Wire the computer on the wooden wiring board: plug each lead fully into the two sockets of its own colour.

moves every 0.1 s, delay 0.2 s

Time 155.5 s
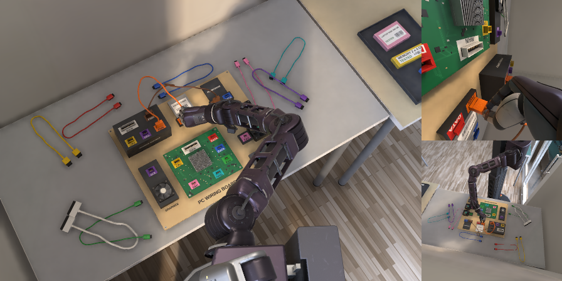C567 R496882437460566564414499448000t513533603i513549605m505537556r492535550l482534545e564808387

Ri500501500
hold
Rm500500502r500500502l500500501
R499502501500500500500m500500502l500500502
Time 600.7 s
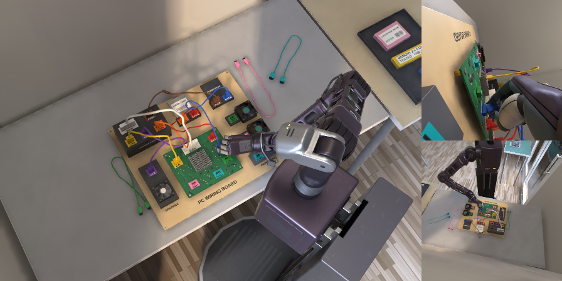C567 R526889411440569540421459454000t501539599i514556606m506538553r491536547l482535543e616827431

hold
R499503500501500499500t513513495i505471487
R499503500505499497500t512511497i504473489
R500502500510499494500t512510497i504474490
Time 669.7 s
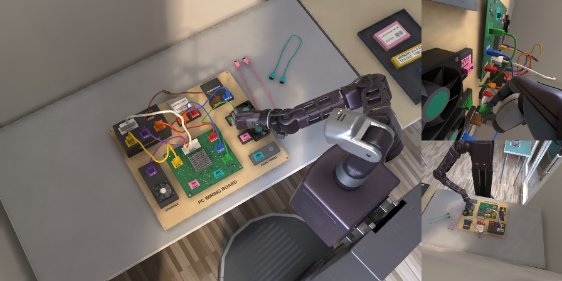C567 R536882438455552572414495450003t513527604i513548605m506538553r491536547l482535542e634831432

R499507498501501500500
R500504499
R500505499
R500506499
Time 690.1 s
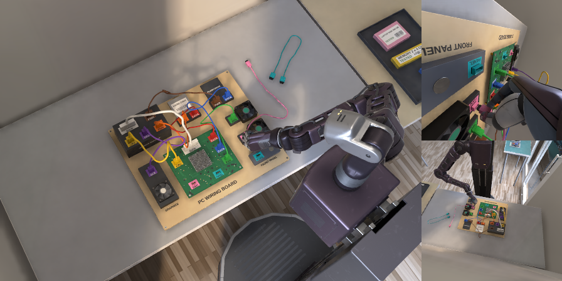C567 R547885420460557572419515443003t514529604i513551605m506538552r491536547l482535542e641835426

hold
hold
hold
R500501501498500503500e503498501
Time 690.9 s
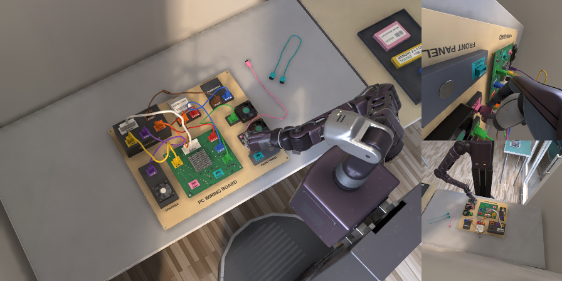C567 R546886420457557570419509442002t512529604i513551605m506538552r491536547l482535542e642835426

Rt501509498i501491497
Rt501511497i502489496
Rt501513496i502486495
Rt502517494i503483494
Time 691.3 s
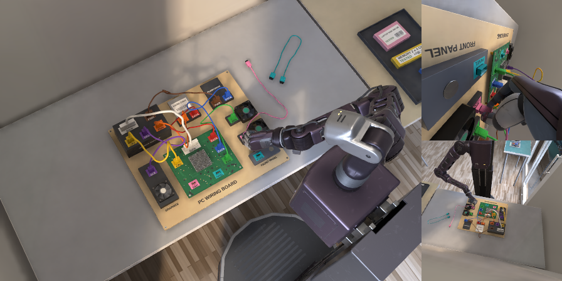C567 R546886421454557568418504442003t514529605i513551605m506537553r491536547l482535542e643835425

R499501501499500500500t502519493i503482493
R498501501498500501500t503520492i504480491
R498502502
R498502502498500500500
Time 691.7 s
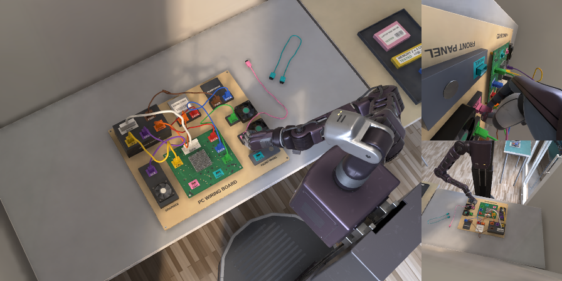C567 R546886421454558568418503442002t513530605i513551605m506538553r491536547l482535542e644835425

R498502502499500500500
hold
hold
R499503501498500500500t504523490i505477489
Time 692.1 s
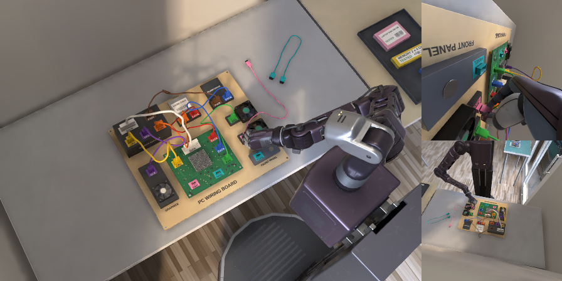C567 R546886421454559567418501442002t513530604i513550605m506538553r491536547l482535542e644835425

R499503502495500501500t504527487i505474486
R499504502494500501500i506473486
R499504502495500501500t505527487
R499504502
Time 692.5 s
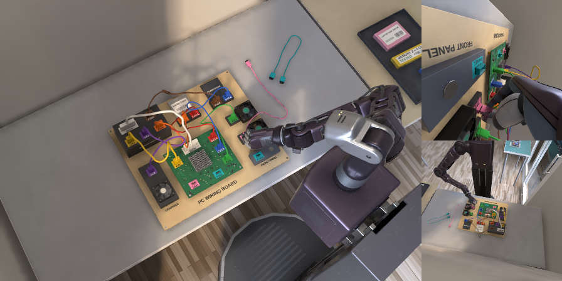C567 R546886421453561563419497442001t513530604i513550605m506538553r491536547l482535542e644834425

hold
hold
R499505502497500500500t507531484i507469483
R500506502494500501500t507531483i507469482
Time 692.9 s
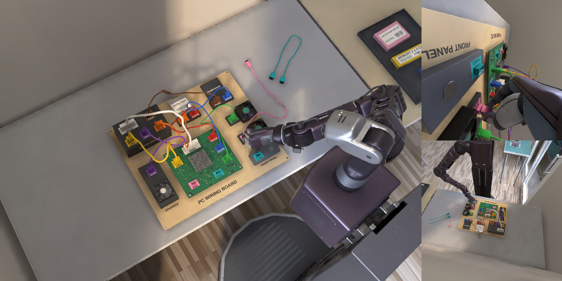C567 R546886421452562562419495442001t512530604i513550605m506538553r491536547l482535542e645834425

R500507503493500501500
R500507503493500501500t508531483i507468481
R500508503493500501500
R500508503494500501500
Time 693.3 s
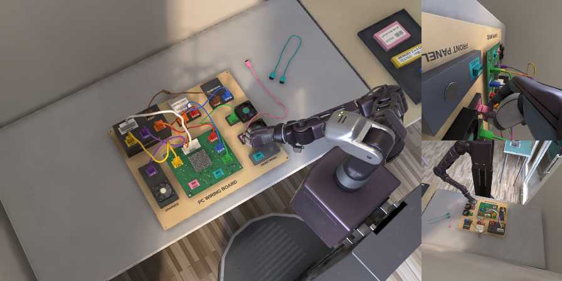C567 R547887421450565557419489442000t511531604i513551605m506538553r491536547l482535542e646834425

R500508503496500500500t506531483i507468482
hold
hold
hold
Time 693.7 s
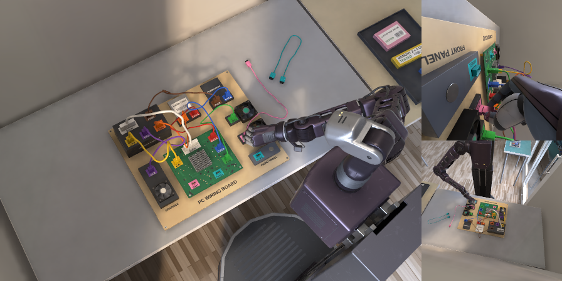C567 R547887421449568552420483443000t509533603i513552605m506538553r491536547l482535542e647833424

hold
R500507503497500500500t510530483i508463478
R500507503495500501500t511531481i509462476
R501508503494500500500i509461475
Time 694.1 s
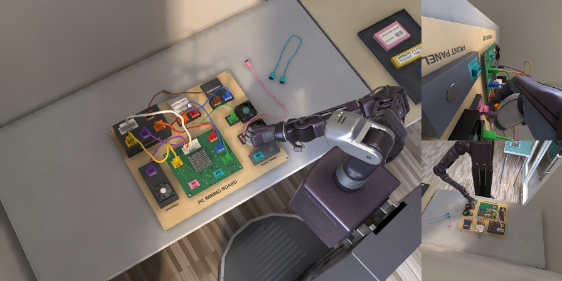C567 R547887421448568551420481443000t508534602i513553606m506538553r491536547l482535542e647834424

R501508502494500500500
R500508502494500500500
R500507502494500500500t511527484i510458474
R500507502496500500500
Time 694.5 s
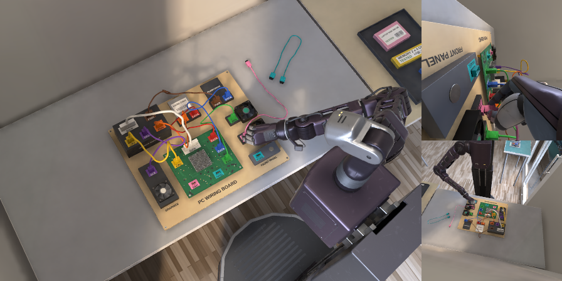C567 R548888421446571546420476445000t507538601i512556606m506538553r491536547l482535542e648834423

hold
Rt512525486i510457473
hold
hold
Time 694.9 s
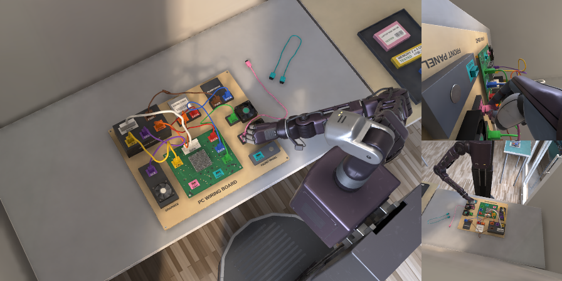C567 R548888421445572543421472446000t506539600i512557606m506538553r491536547l482535542e649834423

hold
R501507502
hold
R501508503
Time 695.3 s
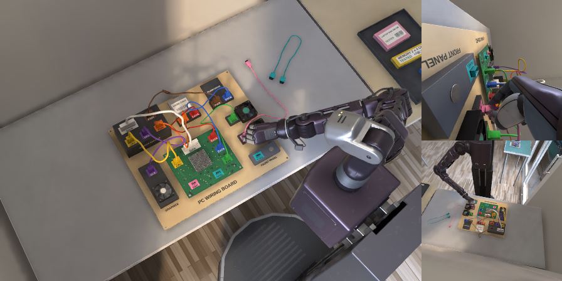C567 R548888421445572543421472446000t506539601i512557606m506538553r491536547l482535542e649834422

R501508503t513523486i511456472
R501508503
Rt513522487i511455472
hold
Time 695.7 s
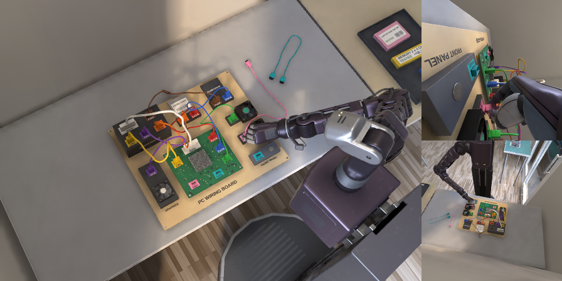C567 R548888422445572543421472446000t507540600i512558606m506538553r491536547l482535542e650834422

Rt513521488
hold
Rt512518491i509459479
R500506502503501497500t512513494i508463483
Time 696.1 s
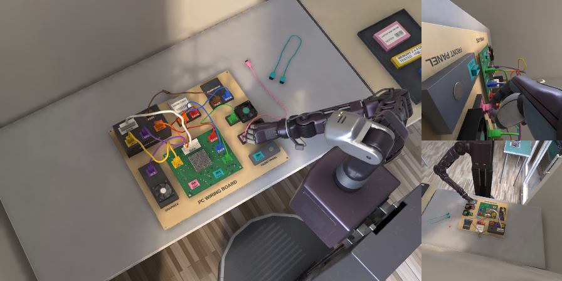C567 R548888422445572543421472446000t507540600i512559606m506538553r491536547l482535542e650834422

R500505502507501495500t508516492i507466486
R499504501509501495500t507514493i506469488
R499503501509501495500t506513494i505471490
R499502501509501495500t506512495i505472490
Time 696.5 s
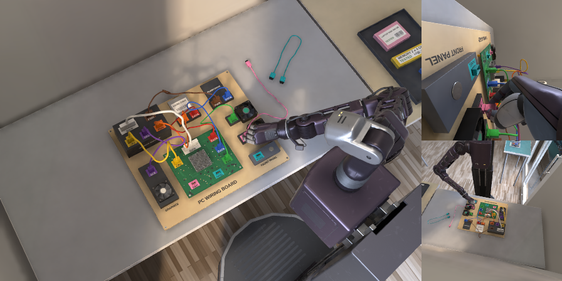C567 R548888422447570547420477444000t509538601i512558606m506538553r491536547l482535542e649833423

R500502501508501495500t506512495i505474491
R500502501506501496500t505512495i504475491
Ri504476492
hold
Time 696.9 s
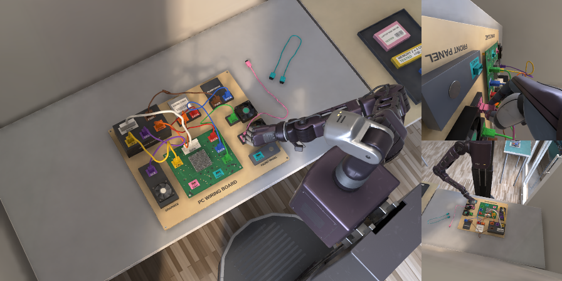C567 R548887422451567556419488443000t510536602i512556606m506538553r491536547l482535542e647833425

Rt503513495i504477492
Rt502510496i503482495
R499501500500500500500t501503499i501494499
R498499498t500499500i500501500
R497498497t500497500i500503500
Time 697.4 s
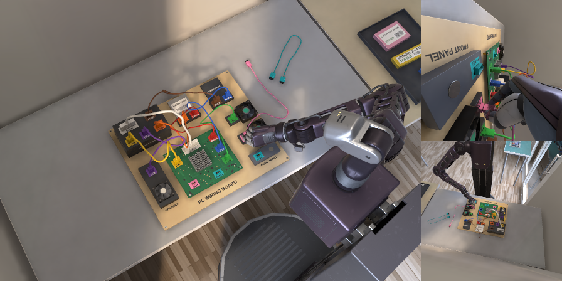C567 R548887422451567557418489443000t510535603i512557606m506538553r491536547l482535542e647833425

R496497497501501500500t500495500i500505500
R496495497506502500500t501487501i500506499m500499504r500498502l500500502e496502500
R497492497511504499500t502488501i500501499m500499506r500499502l500499503
R498490497513505499500t502491501i500498499m500499506r500498506l501498505
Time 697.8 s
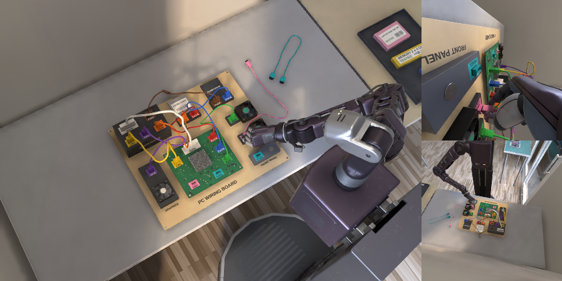C567 R547886421452566558418489444005t510531603i512561606m506538553r491536547l482535543e646833425

R500491498512505499500m500500505r500499503l501499503
R504494501508503500500m499500504
R508498504m499500502r500500502l500500501
R507500504m500500502
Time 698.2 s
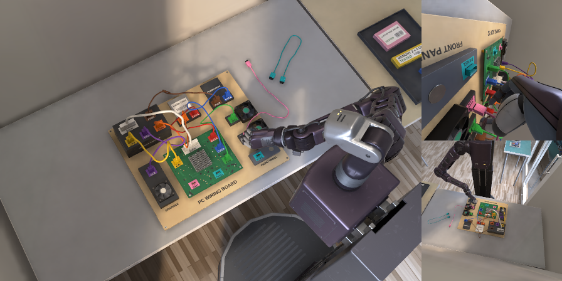C567 R547883421456557570415498448015t512521604i512560605m506536559r491534552l482533547e645835424

Rl500500501
Rr500500502l500500501
Rl501500501
Rl501500501
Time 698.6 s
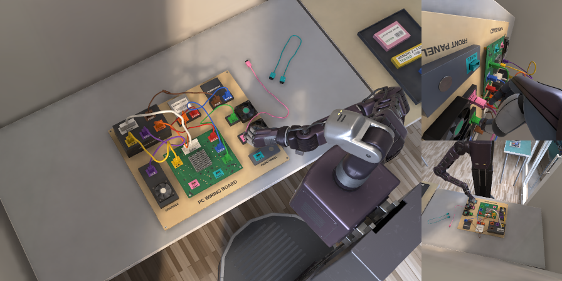C567 R549882422457555572414500448015t512520604i512560605m505536562r491534553l482533548e647834423

Rr500500501l501500501
R499501500l500500501
hold
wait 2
Rt500504500i500495500
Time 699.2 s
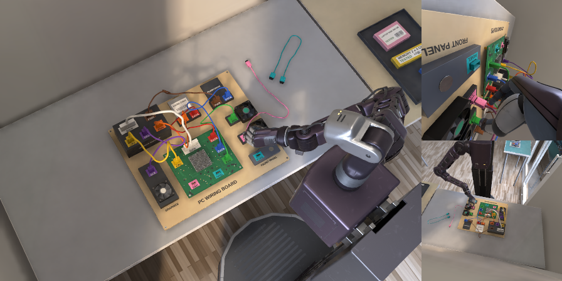C567 R549882422457555572414500448015t512520604i512560605m506536563r491534555l482533550e647834423

hold
Ri500495500
Rt501503500i501495500
Rt501503500i501495500
Rt500503500
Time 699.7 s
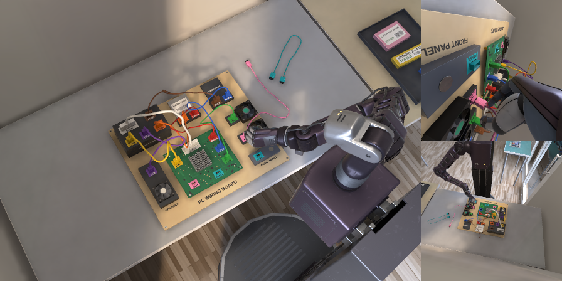C567 R549882422457555572414500448009t512524604i512555605m506536563r491534555l482533550e647834423

Rt500501500i500498499
Rt500508498i501489497m500500499r500500499
Rt500502500i500498500m499500500r501500500
Rt501509498i502489497m500500499r500500499l500500499
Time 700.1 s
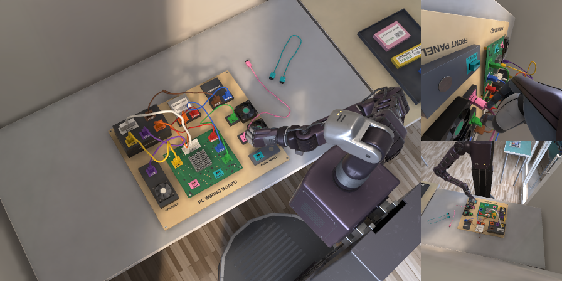C567 R549882422457555572414500448004t513527604i513552605m506536563r491534555l482533550e647834423

R500500500t502517493i504480491m500500497r500500497l501500498
Rt500497501i500501500m500501500r500500501l500500501
R500501500i499507502m500500501l500500501
R500502501r500500502
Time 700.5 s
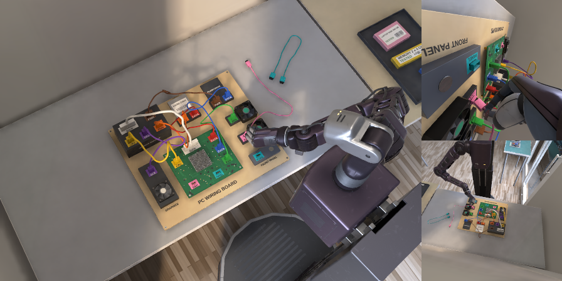C567 R549882422457555572414500448000t514536602i514542603m505536561r492534553l482533549e647834423

R500503501m500500501
R500504501
R499505499
R498506498
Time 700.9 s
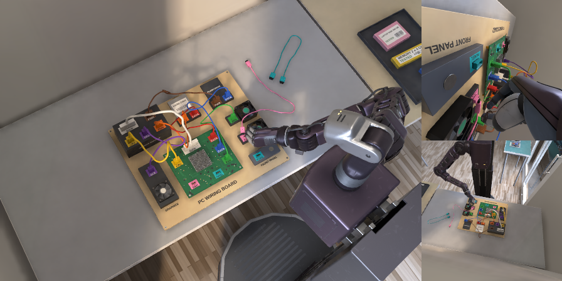C567 R550883423457555572414500449003t513528604i513551605m505537563r492534556l482533550e647835423

R498506498
R499505499
hold
R500501500
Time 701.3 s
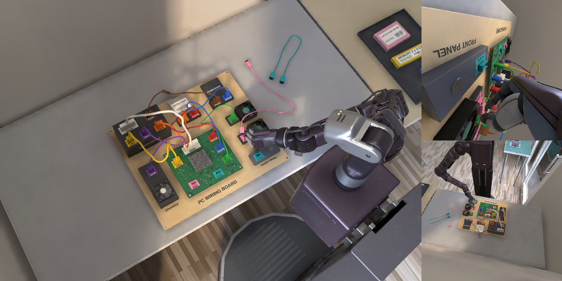C567 R549886423457555572414500448003t513528604i513551605m505537563r492534556l482533550e647836422

hold
hold
R499500499
hold
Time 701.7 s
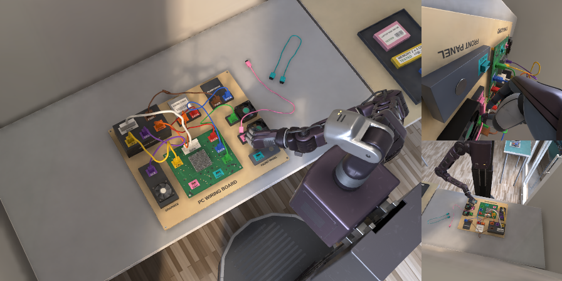C567 R549886423457555572414500448003t513528604i513551605m505537563r492534556l482533550e647836422

hold
hold
R500498499
R500495499
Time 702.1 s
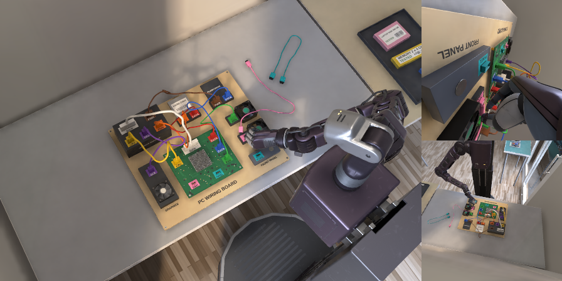C567 R549886423457555572414500448003t513528604i513551605m505537563r492534556l482533550e647836422

R500491500
R500489500
hold
R500498499
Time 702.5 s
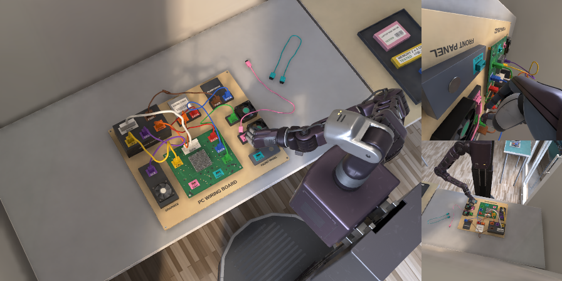C567 R550884423457555572414500448003t513528604i513551605m505537563r492534556l482533550e647835422

hold
hold
R499494498498502499500t500495500i500505500
R498489497495503499500
R497489498491505498500
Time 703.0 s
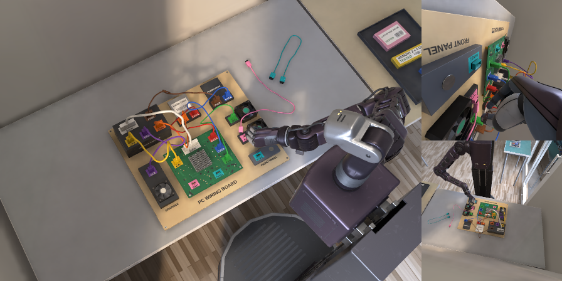C567 R550882422458556572414499449005t513527604i513552605m505537563r492534556l482533550e647834423

R496492499487508496500
R495494500484509495500
R495495501484509496500i499500500
R495496501484509496500
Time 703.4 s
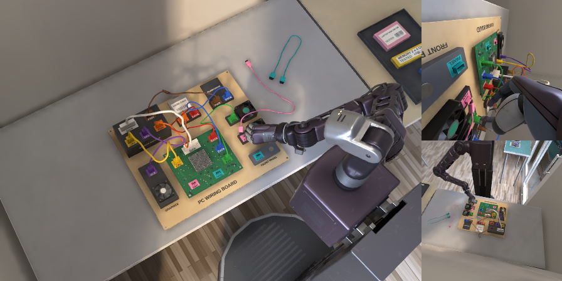C567 R549879422466567566410496457010t513523604i513555605m505537563r492534556l482533550e646833426

R494497501485509496500
R494498502485509495500
R494499503484509495500
R494499504484509496500e489493510
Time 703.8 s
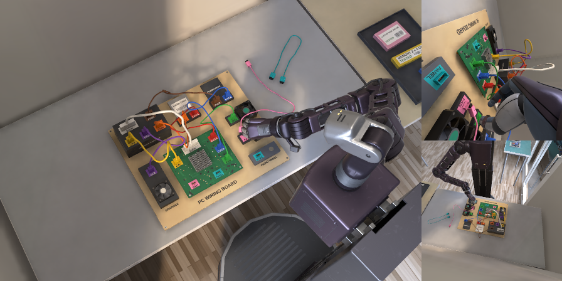C567 R547878422480584551404494472011t513523604i512555605m505537563r492534556l482533550e640832429

R493499503484509496500
R494499503484509496500
R494499504484509496500
R494500504485509496500
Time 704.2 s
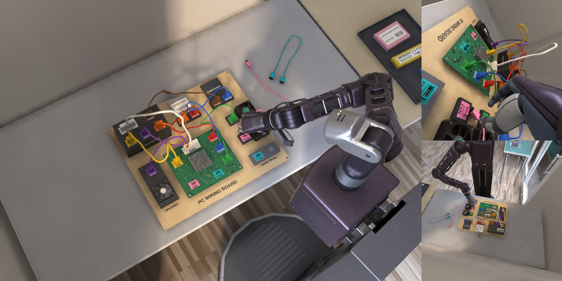C567 R545878423489593534401494485011t513523604i512555605m505537563r492534556l482533550e636830432

R494501503485509495500
R495501503485509495500
R496501504484509496500
R496501504484509496500
